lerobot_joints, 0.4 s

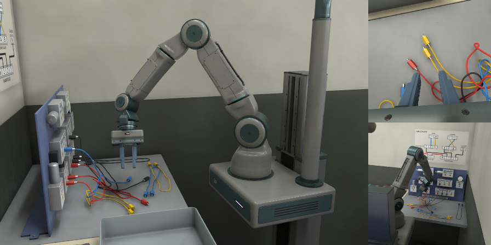R joints 37 26 11 114 29 51 -125, 482 -107 133, 9 46 -88, 98 -20 0, 28. Torso joints 520. Base. Camera 648 1034 555, -30 -92 -23, -95 31 -1
{"j1.pos": 37.0, "j2.pos": 26.4, "j3.pos": 11.4, "j4.pos": 114.4, "j5.pos": 28.6, "j6.pos": 51.1, "j7.pos": -125.2, "grip.pos": 26, "t1.pos": 520.3, "forward.pos": 0.0, "left.pos": 0.0, "turn_left.pos": 0.0}

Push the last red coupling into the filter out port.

{"j1.pos": 38.9, "j2.pos": 31.8, "j3.pos": 13.9, "j4.pos": 115.5, "j5.pos": 22.1, "j6.pos": 53.0, "j7.pos": -140.2, "grip.pos": 26, "t1.pos": 520.4, "forward.pos": 0.1, "left.pos": 0.0, "turn_left.pos": 0.0}
